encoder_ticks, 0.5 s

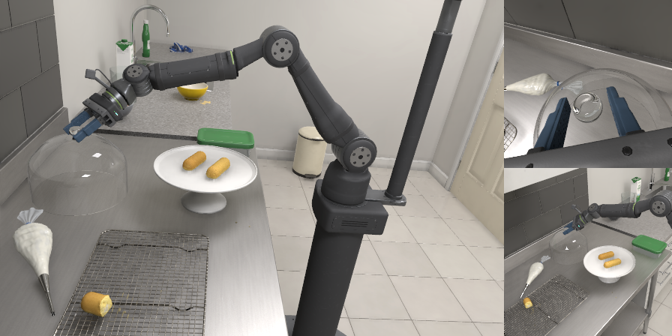R joints -5 48 55 54 38 112, 836 175 175, 64 54 -54, 65 -76 0, 50. Camera 485 1191 613, -11 -89 -44, -99 6 11
1996,2599,2678,2658,2477,3319,50

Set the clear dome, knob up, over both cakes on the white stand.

1995,2600,2680,2659,2473,3318,10
